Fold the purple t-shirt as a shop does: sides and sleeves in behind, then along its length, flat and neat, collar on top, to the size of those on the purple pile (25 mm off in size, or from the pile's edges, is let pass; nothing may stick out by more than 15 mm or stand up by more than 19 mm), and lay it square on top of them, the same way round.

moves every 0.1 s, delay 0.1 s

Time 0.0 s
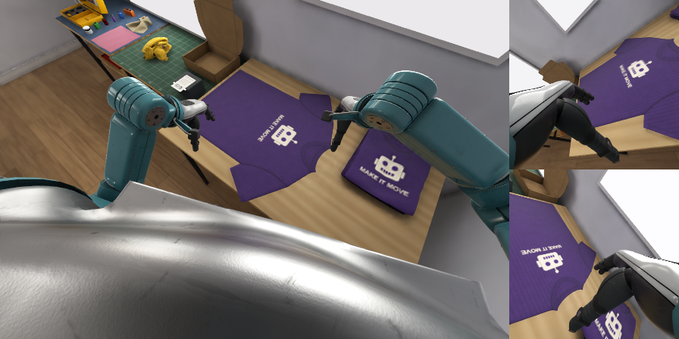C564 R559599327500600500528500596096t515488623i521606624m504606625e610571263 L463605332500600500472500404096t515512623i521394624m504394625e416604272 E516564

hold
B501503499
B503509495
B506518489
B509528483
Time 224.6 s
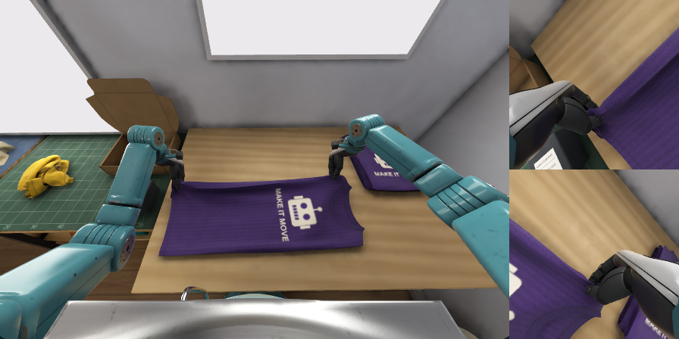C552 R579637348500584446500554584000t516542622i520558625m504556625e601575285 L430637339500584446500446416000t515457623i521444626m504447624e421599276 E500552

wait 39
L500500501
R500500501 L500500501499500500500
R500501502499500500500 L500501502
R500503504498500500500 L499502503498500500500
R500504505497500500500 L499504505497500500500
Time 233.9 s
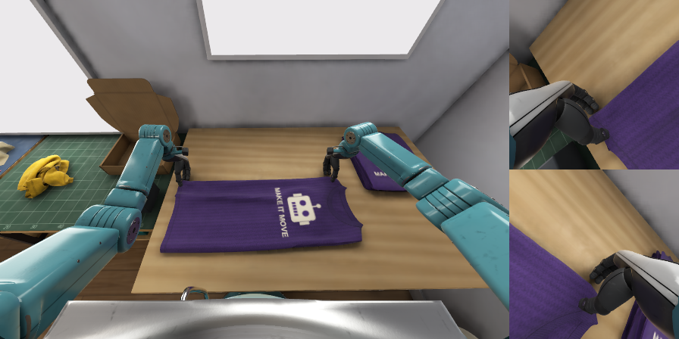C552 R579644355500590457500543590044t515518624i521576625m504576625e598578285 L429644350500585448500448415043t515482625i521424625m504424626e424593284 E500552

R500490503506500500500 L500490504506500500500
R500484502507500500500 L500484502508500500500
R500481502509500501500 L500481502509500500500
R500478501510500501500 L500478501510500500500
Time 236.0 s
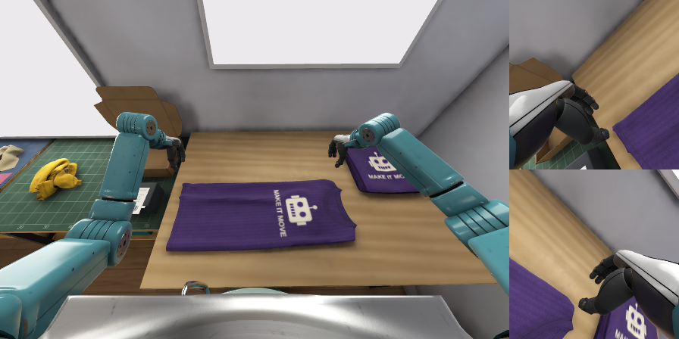C552 R579626361500599487500513599044t515518624i521576625m504576625e608580276 L429625357500597476500476403043t515482625i521424625m504424626e419597278 E500552

Re491499498
hold
hold
hold
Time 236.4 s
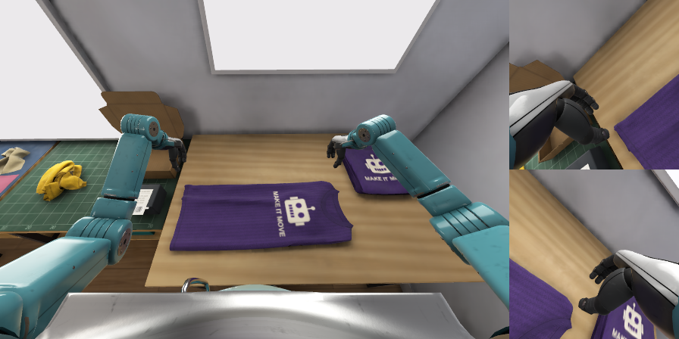C552 R579628362500599486500514599044t515518624i521576625m504576625e604584277 L429628358500597476500476403043t515482625i521424625m504424626e419597279 E500552

L500499500
B499502496
B497507486
B495514471
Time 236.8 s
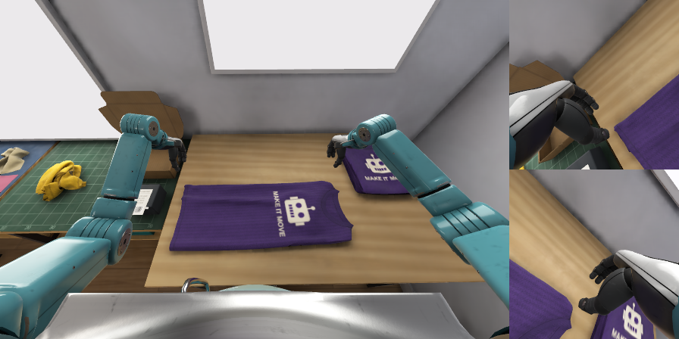C552 R579628362500599486500514599044t515518624i521576625m504576625e604584276 L429627358500597476500476403043t515482625i521424625m504424626e419597278 E500552

L499500499 B492520456
B490526444
R500500499 B489531436
B488533431
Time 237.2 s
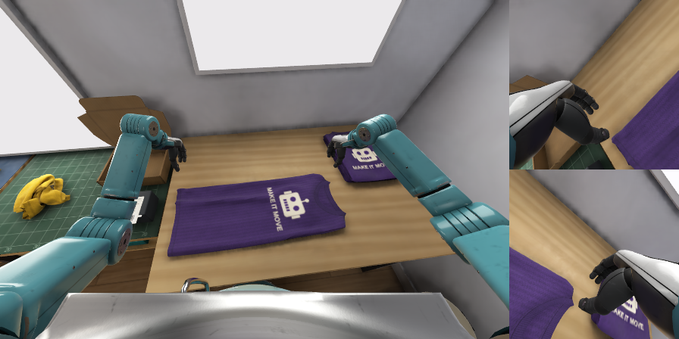C552 R579628362500599486500514599044t515518624i521576625m504576625e604583276 L429627358500597476500476403043t515482625i521424625m504424626e419597278 E500552

B488534429
B488533430
B489530435
B491526445
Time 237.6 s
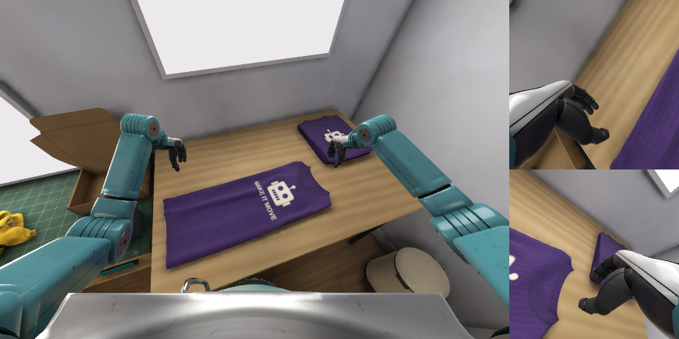C552 R579628362500599486500514599044t515518624i521576625m504576625e604584276 L429627358500597476500476403043t515482625i521424625m504424626e419597279 E500552

B493520457
B495514470
B497506485
hold
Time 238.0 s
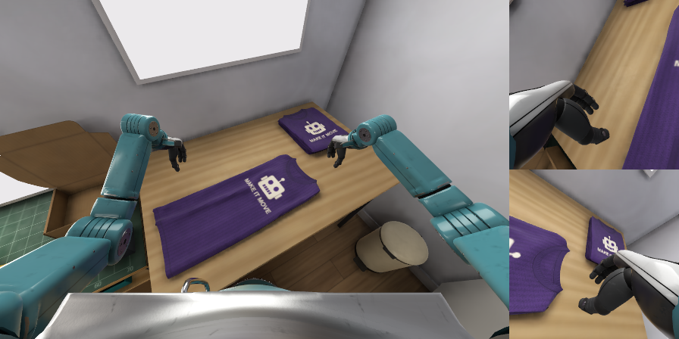C552 R579628362500599486500514599044t515518624i521576625m504576625e605584276 L430627358500597476500476403043t515482625i521424625m504424626e419597279 E500552

hold
hold
hold
hold
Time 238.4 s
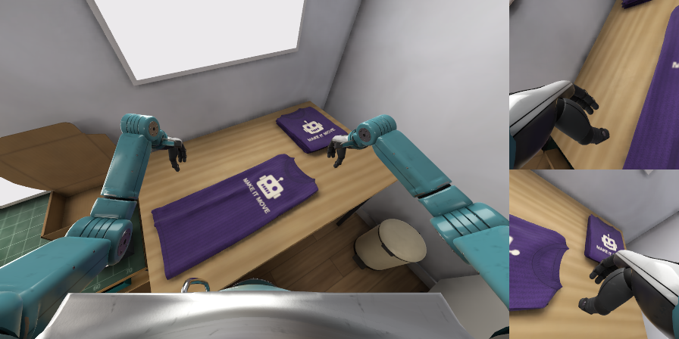C552 R579628362500599486500514599044t515518624i521576625m504576625e604584276 L429627358500597476500476403043t515482625i521424625m504424626e419597278 E500552

hold
R499500499 L501500500
R497500498500501500500 L501500500500501500500
R494500496500502500500 L503500500501502500500
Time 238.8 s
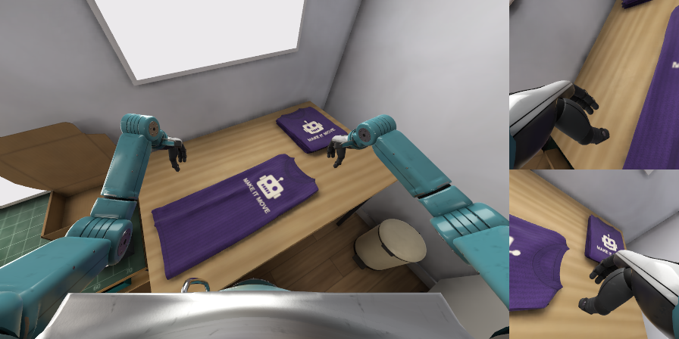C552 R579628361500599486500514599044t515518624i521576625m504576625e604584276 L430627358500597476500476403043t515482625i521424625m504424626e419597278 E500552

R491500495500503500500 L504500501501503500500t501501500
R488500493501504500500 L506500501501503500500
R486501491501505500500 L508500501501504500500
R482501489501506500500 L510501500502505500500
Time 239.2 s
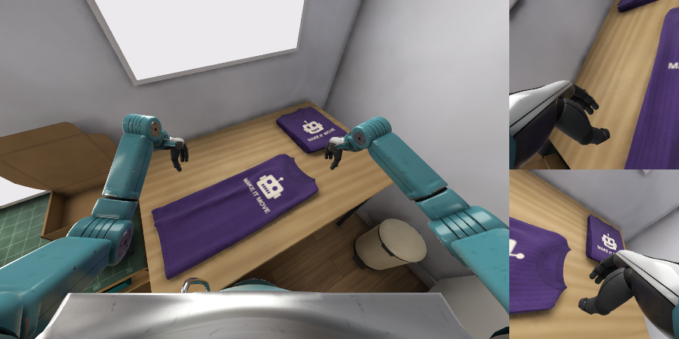C552 R575628359499599487505513599044t515518624i521576625m504576625e604585275 L432627358499597477496477403044t515482625i521424625m504424626e419597278 E500552

R479501487501507500500t500499500 L510501500502506500500t500501500m500499500
R477501485501509500500 L512502501502508499500
R475502484501509500500 L514502501503509499500
R472502483501510500500 L515503501503509500500
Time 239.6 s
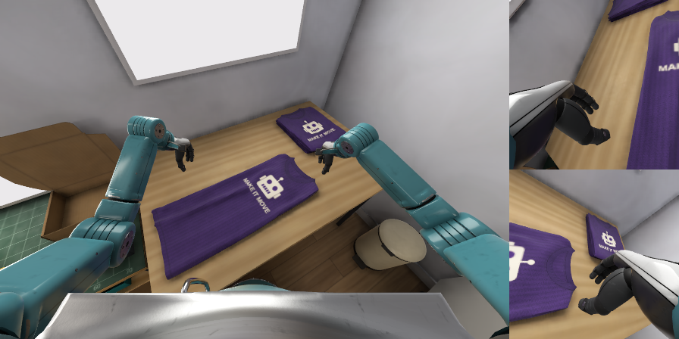C552 R566628353498599489517511598044t515517624i521576625m504576625e601589273 L436628359497598480486480403045t515483625i521424625m504423626e420598278 E500552

R471502482501510500500i500501500m500501500 L515502501503509500500i500499500
R471503481501510500500 L515503501502510499500
R471504481501511499500 L515504501502510499500
R472504481501511499500 L515505501503510499500
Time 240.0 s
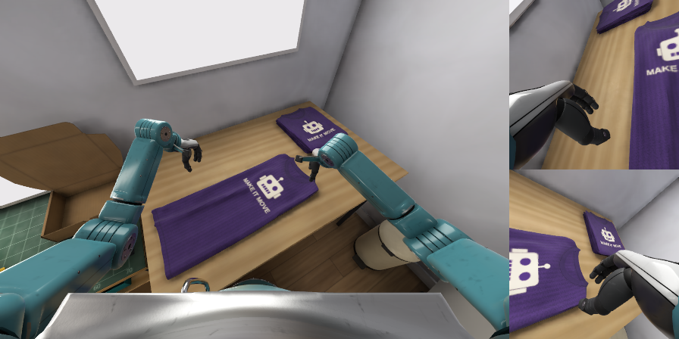C552 R554630346497600491531509595045t515517624i521577625m504577625e595594272 L443629359495599485472484405045t515483625i521423625m504423626e421599277 E500552

R473503483501509499500e483508502 L514505500503509499500
R483502489500506500500e498495508 L508503500501506499500
R494501497e513482515 L503501500
Re520474518
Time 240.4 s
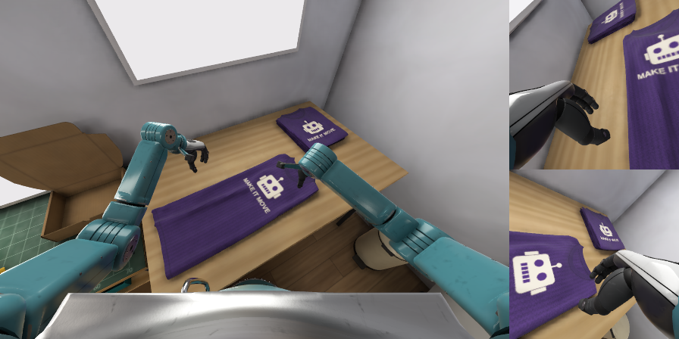C552 R545630340497600493542508590045t515517624i521577625m504577625e590597273 L447631359495599488462487408045t515483625i521423625m504423626e422599277 E500552

Re519472518
Re516471518
Re514471517
Re511471517
